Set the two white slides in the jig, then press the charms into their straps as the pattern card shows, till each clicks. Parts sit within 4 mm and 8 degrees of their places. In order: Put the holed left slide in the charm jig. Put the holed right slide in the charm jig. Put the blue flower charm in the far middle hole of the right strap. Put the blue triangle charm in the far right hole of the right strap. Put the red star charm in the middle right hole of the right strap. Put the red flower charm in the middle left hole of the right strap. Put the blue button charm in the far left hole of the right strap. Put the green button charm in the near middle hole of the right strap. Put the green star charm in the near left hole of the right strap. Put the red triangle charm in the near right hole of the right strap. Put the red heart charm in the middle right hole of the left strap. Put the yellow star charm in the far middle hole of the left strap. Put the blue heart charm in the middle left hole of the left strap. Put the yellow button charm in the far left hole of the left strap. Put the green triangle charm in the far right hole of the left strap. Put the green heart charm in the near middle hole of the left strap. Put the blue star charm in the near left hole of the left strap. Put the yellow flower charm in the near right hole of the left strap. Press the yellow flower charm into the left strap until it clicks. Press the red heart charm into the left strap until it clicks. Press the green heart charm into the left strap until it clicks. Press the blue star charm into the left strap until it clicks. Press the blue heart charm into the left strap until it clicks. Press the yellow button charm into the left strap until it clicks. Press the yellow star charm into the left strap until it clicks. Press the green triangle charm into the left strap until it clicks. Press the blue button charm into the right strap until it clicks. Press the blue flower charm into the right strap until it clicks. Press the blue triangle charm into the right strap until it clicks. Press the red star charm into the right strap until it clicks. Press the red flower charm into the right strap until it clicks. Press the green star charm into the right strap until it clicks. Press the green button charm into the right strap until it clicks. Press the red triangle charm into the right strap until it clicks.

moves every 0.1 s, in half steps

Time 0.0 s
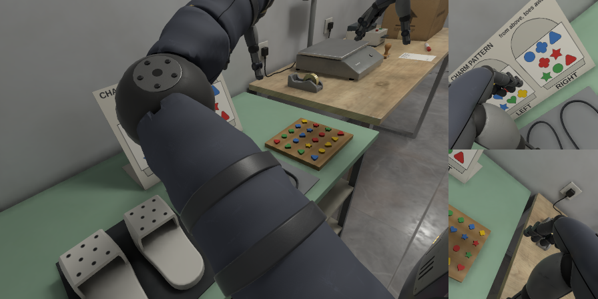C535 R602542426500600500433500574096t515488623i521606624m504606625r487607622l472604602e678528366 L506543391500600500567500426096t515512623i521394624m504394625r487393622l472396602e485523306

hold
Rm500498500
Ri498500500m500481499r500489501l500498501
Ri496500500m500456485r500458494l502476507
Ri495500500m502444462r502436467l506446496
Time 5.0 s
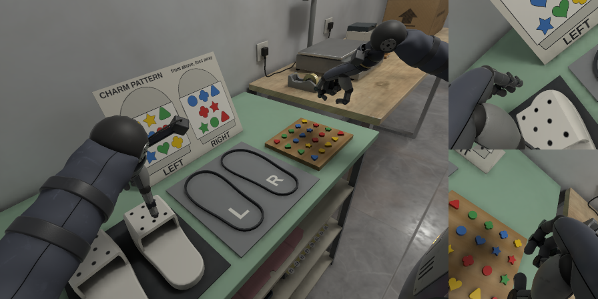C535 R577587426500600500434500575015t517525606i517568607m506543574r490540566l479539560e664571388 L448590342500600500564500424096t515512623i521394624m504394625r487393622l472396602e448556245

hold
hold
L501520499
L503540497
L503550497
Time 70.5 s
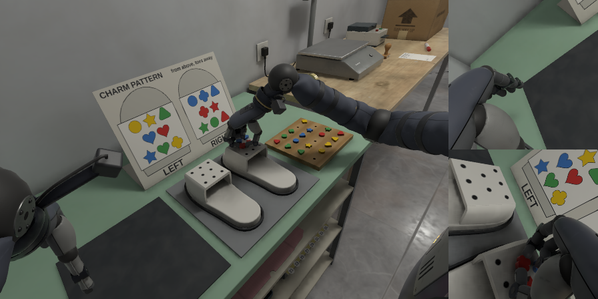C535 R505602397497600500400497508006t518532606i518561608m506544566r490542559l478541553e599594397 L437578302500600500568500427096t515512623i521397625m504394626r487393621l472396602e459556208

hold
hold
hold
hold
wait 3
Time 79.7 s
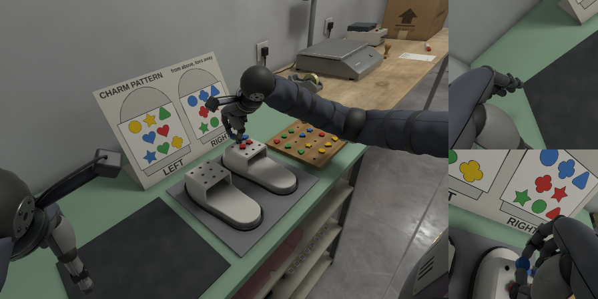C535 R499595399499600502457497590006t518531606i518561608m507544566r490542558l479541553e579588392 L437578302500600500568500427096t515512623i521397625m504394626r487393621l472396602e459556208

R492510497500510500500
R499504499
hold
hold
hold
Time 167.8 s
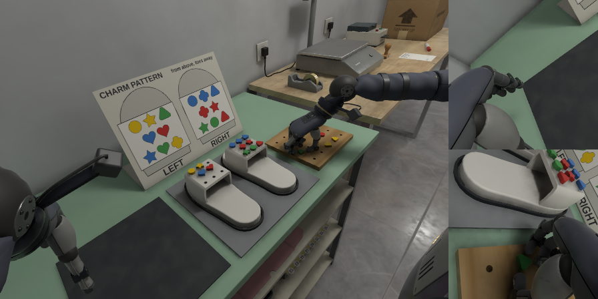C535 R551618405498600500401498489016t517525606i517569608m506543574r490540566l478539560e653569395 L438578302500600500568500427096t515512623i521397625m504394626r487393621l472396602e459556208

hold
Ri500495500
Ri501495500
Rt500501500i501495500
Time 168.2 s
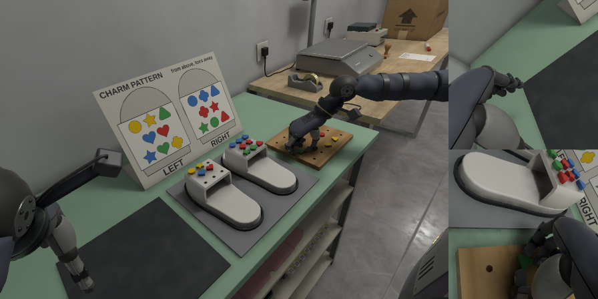C535 R551618405498600500401498489008t517530606i518563608m507543574r490540566l478539560e653569395 L438578302500600500568500427096t515512623i521397625m504394626r487393621l472396602e459556208

Rt500501500i501495500
Rt500499499i500499499
Rt500502498i500498498m500500497r500500497l501500497
hold
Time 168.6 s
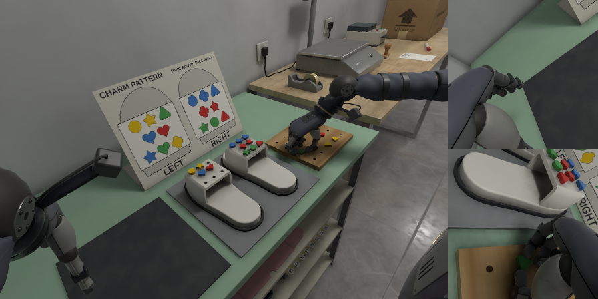C535 R551618405498600500401498489008t517529606i518561608m507543574r490540566l479539559e653569395 L437578302500600500568500427096t515512623i521397625m504394626r487393621l472396602e459556208

Rt501504499i501496499m500500497r500500497
R500498500m500500497r500500497l500500497
R500494500m500500497r500500497
R500488500t500502499m500500497r500500497
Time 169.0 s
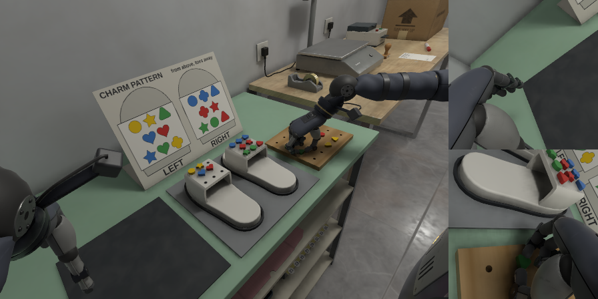C535 R551618405498600500401498489006t518531606i518562608m507543569r490540562l479539555e653569395 L437578302500600500568500427096t515512623i521397625m504394626r487393621l472396602e459556208

R500482500m500500497r500501498l500501498
R499472499
R492460497e494484506
R475448491500498500500m500501499r499501499l500501499
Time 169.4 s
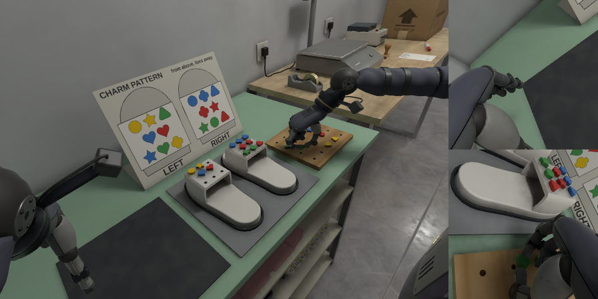C535 R550612405498600500401498489006t518531606i518562609m507543566r491541560l479540554e653567396 L438578302500600500568500427096t515512623i521397625m504394626r487393621l472396602e459556208

R454440483
R434442477
R420448474
R411458471
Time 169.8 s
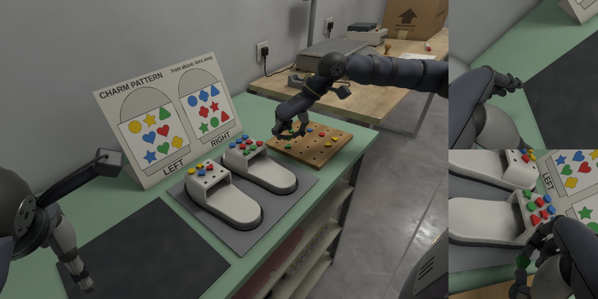C535 R537600401498600500401498488007t518531606i518562609m507544566r490541559l478541553e639566402 L438577302500600500568500427096t515512623i521397625m504394626r487393621l472396602e459556208

R406466468
R405474467
R405480467
R405484467e400488502
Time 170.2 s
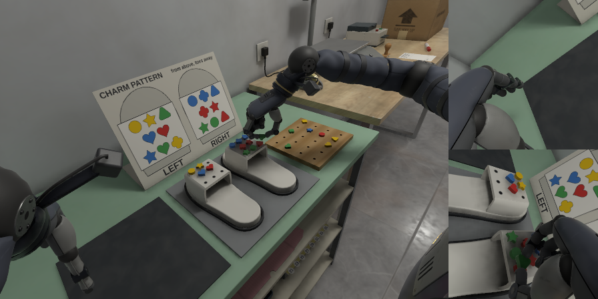C535 R516594395498600500401498488007t518531606i518562609m507544566r490541559l478541553e618566406 L437578302500600500568500427096t515512623i521397625m504394626r487393621l472396602e459556208

R403488465e405484497
R403494465
R403498468
R409504471
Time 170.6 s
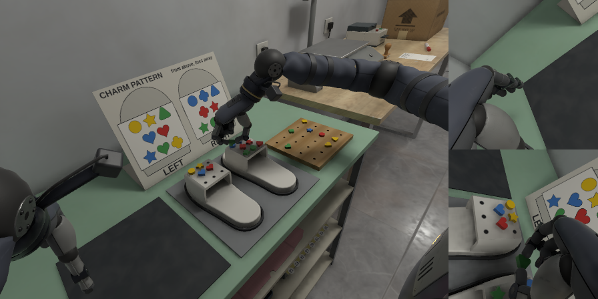C535 R495592388498600500401498488007t518531606i518562609m507544566r490541559l478541553e596563404 L437578302500600500568500427096t515512623i521397625m504394626r487393621l472396602e459556208

R420510471i500495497r500501499
R441516479
R463520488
R483516494
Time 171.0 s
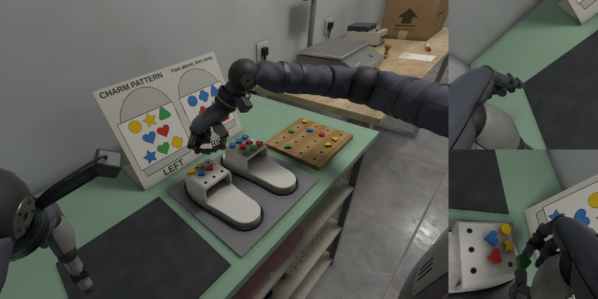C535 R482595383498600500401498488007t518531606i518562608m507544566r490542558l478541553e583564400 L437578302500600500568500427096t515512623i521397625m504394626r487393621l472396602e459556208

R493508498
hold
hold
hold
hold
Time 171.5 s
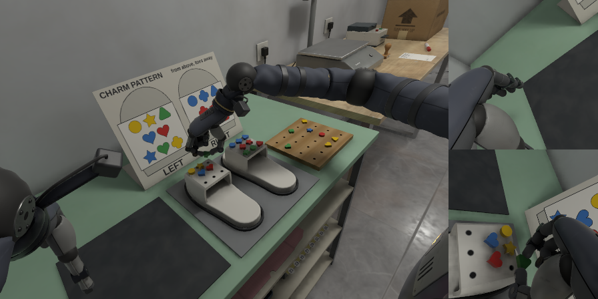C535 R480596383498600500401498488007t518531606i518562608m507544566r490542558l478541553e582565399 L437578302500600500568500427096t515512623i521397625m504394626r487393621l472396602e459556208

hold
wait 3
R500510500500494500500
R501520501500490500500
R501522501500492500500
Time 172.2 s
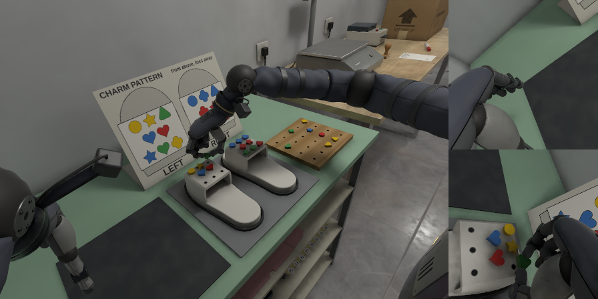C535 R481598383498600500401498484007t518531606i518562608m507544566r490542558l478541553e582566399 L437578302500600500568500427096t515512623i521397625m504394626r487393621l472396602e459556208

R500518500t499501499
R500514500
R500512500
R500508500
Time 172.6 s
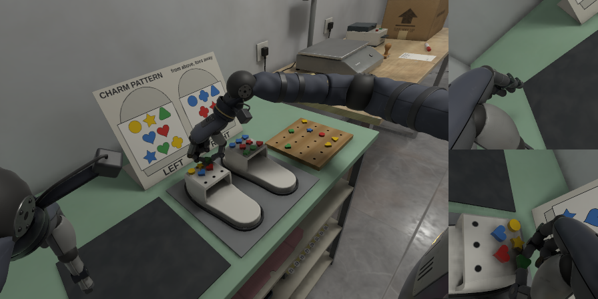C535 R480602383498600500401498483007t518531606i518562608m507544566r490542558l478541553e583568399 L437578302500600500568500427096t515512623i521397625m504394626r487393621l472396602e459556208

hold
hold
hold
hold
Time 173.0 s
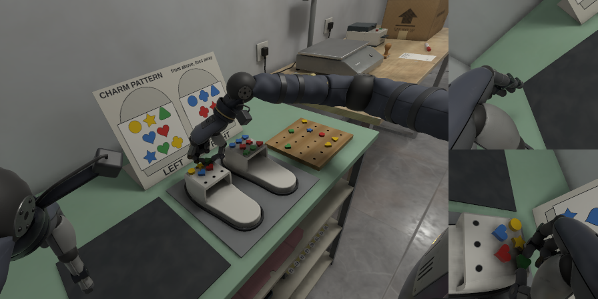C535 R480602383498600500401498483007t518531606i518562608m507544566r490542558l478541553e583568399 L437578302500600500568500427096t515512623i521397625m504394626r487393621l472396602e459556208

hold
Rt499501500i500497499
Rt501500500i500499500
R500502500t500498500i500502500
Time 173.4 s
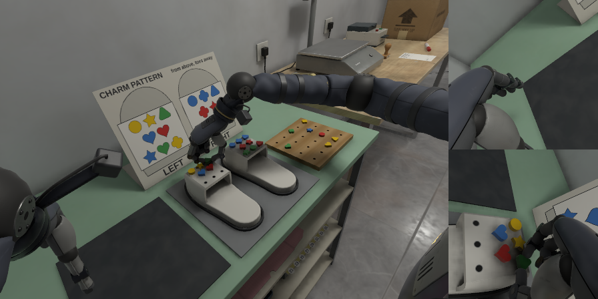C535 R480602383498600500401498483007t518531607i518562608m507544566r490542558l478541553e583568399 L437578302500600500568500427096t515512623i521397625m504394626r487393621l472396602e459556208

Rt500497500i500503500
Rt499496500i499504499
Rt499495500i499506500m500500502r500500502l500500501
Rt499497500m500499505r500500503l500500503
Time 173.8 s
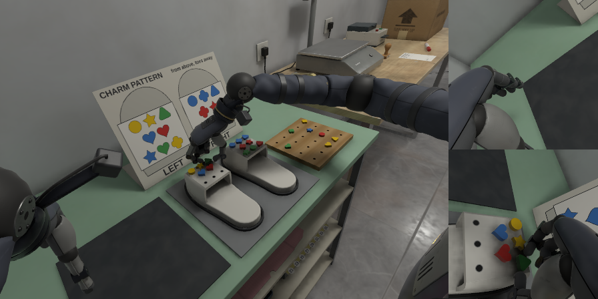C535 R480603383498600500401498483015t517526606i517567608m507544567r490542559l478541553e583568399 L437578302500600500568500427096t515512623i521397625m504394626r487393621l472396602e459556208

Ri500503500m500500506r500498506l501498505
Rm500500505
Rm500500504
R501498501r500500502l500500502
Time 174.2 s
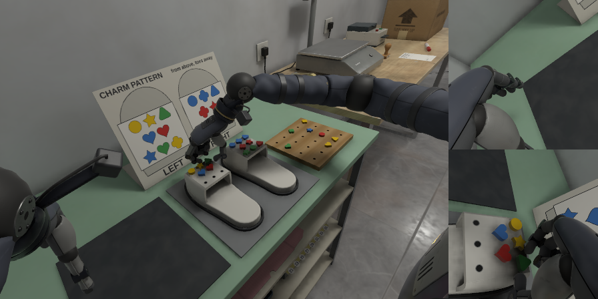C535 R480603383498600500401498483016t517525606i517569608m507544573r490540564l479539558e583568399 L437578302500600500568500427096t515512623i521397625m504394626r487393621l472396602e459556208

R501494501r500500502
R500486500
R500476500e501482501
R513470505500498500500
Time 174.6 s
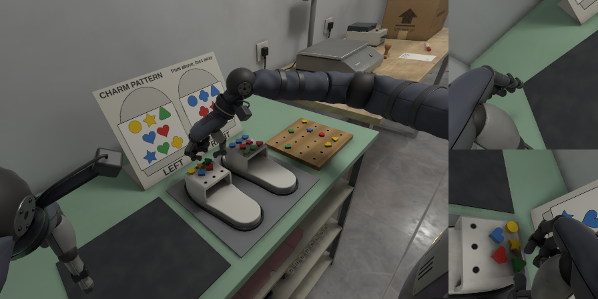C535 R480600383498600500401498483016t517525606i517569608m507544574r490540566l478539559e583566399 L437578302500600500568500427096t515512623i521397625m504394626r487393621l472396602e459556208

R534470518500494500500
R559476530499488501500
R580482543499484501500
R591492549499480499500
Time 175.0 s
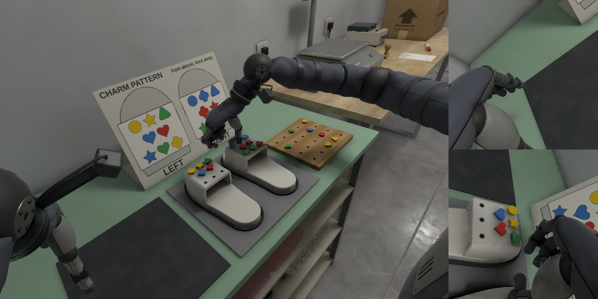C535 R492594389497600499403497476016t517525606i517569608m507544574r490540566l478539559e593566403 L437578302500600500568500427096t515512623i521397625m504394626r487393621l472396602e459556208

R594498549499478499500e580504517
R592502547500478500500
R594506549500478500500
R594512549499478499500
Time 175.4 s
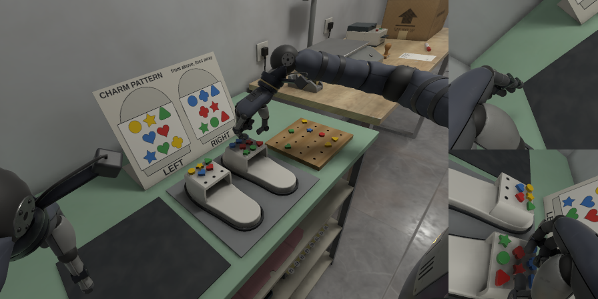C535 R515595400497600499409497458016t517525606i517569608m507544574r490540566l478539559e611568405 L437578302500600500568500427096t515512623i521397625m504394626r487393621l472396602e459556208

R591520549499478499500
R590528547501478499500
R588536546501478499500
R577544540499478499500e547508494
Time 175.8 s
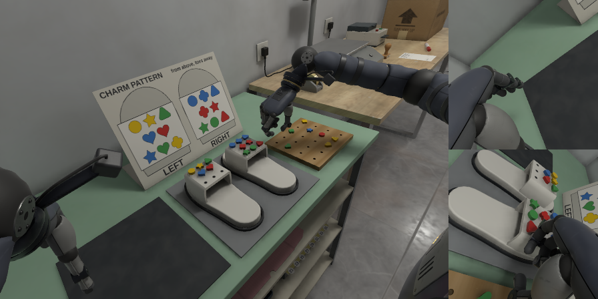C535 R534602410497600499417497444016t517525606i517569608m507544574r490540566l478539559e625571404 L438578302500600500568500427096t515512623i521397625m504394626r487393621l472396602e459556208

R559552532499478499500
R538554522500482500500
R520546509500486500500
R508528503
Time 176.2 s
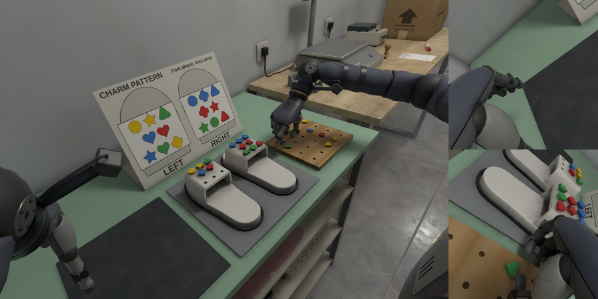C535 R541612414497600498425497434016t517525606i517569608m507544574r490540566l478539559e630574403 L437578302500600500568500427096t515512623i521397625m504394626r487393621l472396602e459556208

R501512501501498499500
hold
hold
hold
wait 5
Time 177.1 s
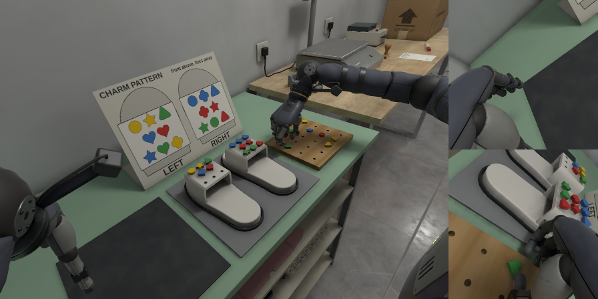C535 R542613414498600498425497434016t517525606i517569608m507544574r490540566l478539559e630574403 L437578302500600500568500427096t515512623i521397625m504394626r487393621l472396602e459556208

R500510500
R501520499
R501524499
R500520500
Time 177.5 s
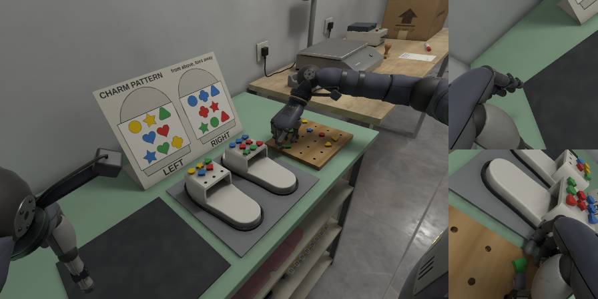C535 R542617414498600498425497434016t517525606i517569608m507544574r490540566l478539559e630576403 L438578302500600500568500427096t515512623i521397625m504394626r487393621l472396602e459556208

R500514500
R500508500
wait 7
Rt500503500i500497500
Rt500505500i500495500
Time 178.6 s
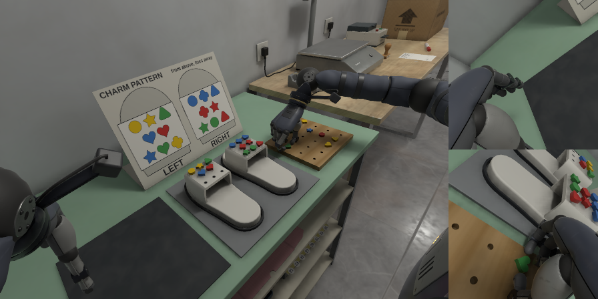C535 R542618414498600498425497434016t517525606i517569608m507544574r490540566l478539559e630577403 L438578302500600500568500427096t515512623i521397625m504394626r487393621l472396602e459556208

Ri500495500
Ri501495500
Ri501495500
Rt500497499i500499499
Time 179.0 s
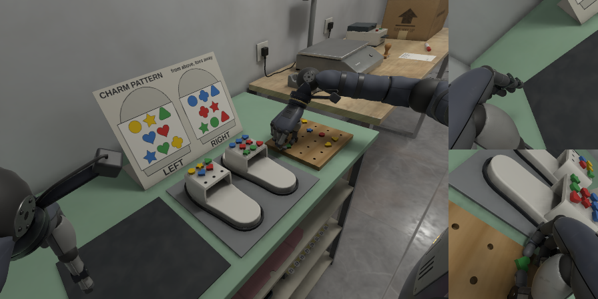C535 R542618414498600498425497434009t517529607i518563608m507544574r490540566l478539559e630577403 L437578302500600500568500427096t515512623i521397625m504394626r487393621l472396602e459556208

Rt500500498i500498498m500500499r500500498l500500499
Rt501502498i500498498m500500497r500500497l501500497
Ri501496499
Rt500502500m500500497r500500497
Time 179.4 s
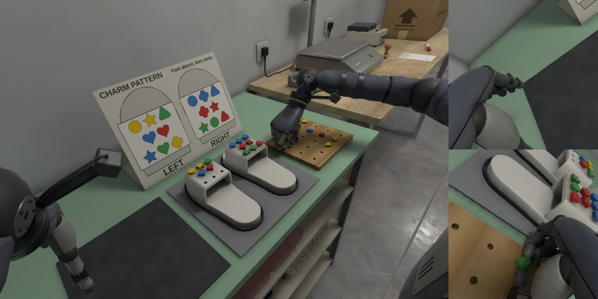C535 R542618414498600498425497434009t518529605i518563607m507544572r490540563l479539557e630577403 L437578302500600500568500427096t515512623i521397625m504394626r487393621l472396602e459556208

Rt500502500m500500497r500500497l500500498
R500496500m500500497l500500498
R500492500m500500497r500500497l500500498
R500488500m500500497r500501498l500501498
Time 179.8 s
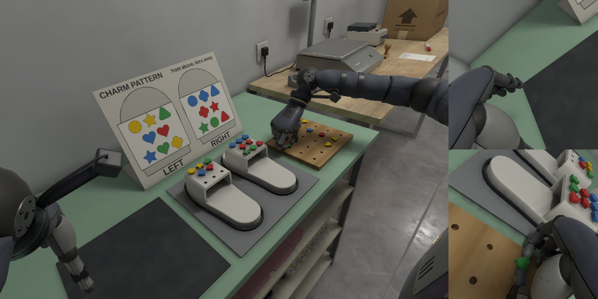C535 R542617414498600498425497434008t518530606i518563608m507544568r490540560l479539555e630576403 L437578302500600500568500427096t515512623i521397625m504394626r487393621l472396602e459556208

R499482499
R497470497
R494456494i500496498m500501499r500501499
R482442484
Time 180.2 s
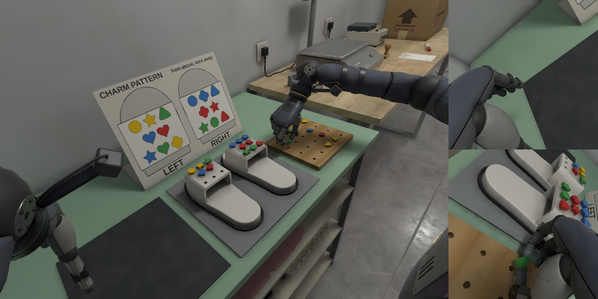C535 R541611413498600499425497434008t518530606i518563608m507544566r490541559l478540553e629574403 L438578302500600500568500427096t515512623i521397625m504394626r487393621l472396602e459556208

R465434470e474474508
R447438456
R435448446
R426460440
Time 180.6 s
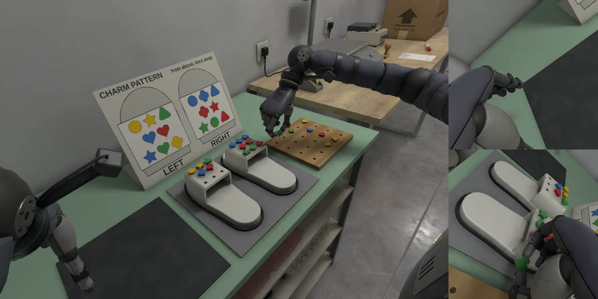C535 R531598405498600498425498434009t518530606i518563608m507545565r490542558l478540553e621570405 L438578302500600500568500427096t515512623i521397625m504394626r487393621l472396602e459556208

R424470438
R422480436e429490499
R421486435e427486496
R419494433e425488491
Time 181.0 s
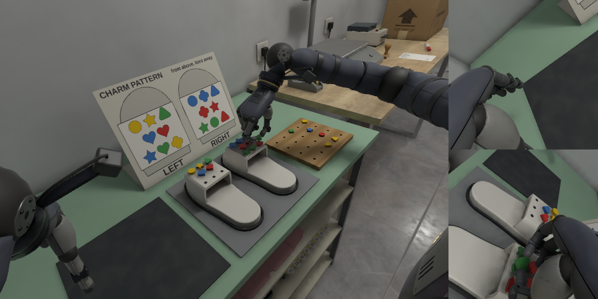C535 R513593391498600499425498434009t518530606i518563608m507545565r490542558l478540553e605568405 L438578302500600500568500427096t515512623i521397625m504394626r487393621l472396602e459556208

R419498433
R421500435
R422504436
R429508441499498501500
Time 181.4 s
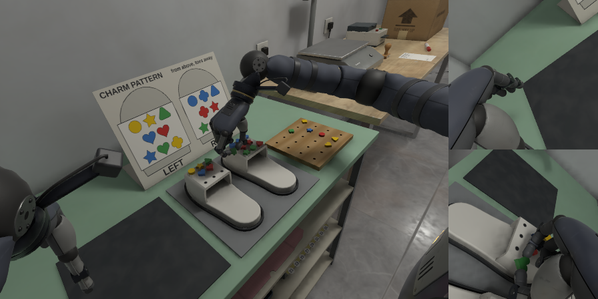C535 R496593378498600498425498434009t518530606i518563608m507545565r490542558l478540553e588567401 L437578302500600500568500427096t515512623i521397625m504394626r487393621l472396602e459556208

R437510446
R453510459
R468510475e471494487
R485508487e486494494
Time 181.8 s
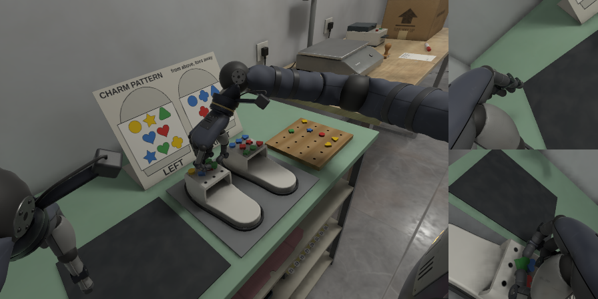C535 R485596369498600498425497433009t518530606i518563608m507545565r490542558l478540553e578567397 L437578302500600500568500427096t515512623i521397625m504394626r487393621l472396602e459556208

Re496498498
hold
R501500501t499501499
hold
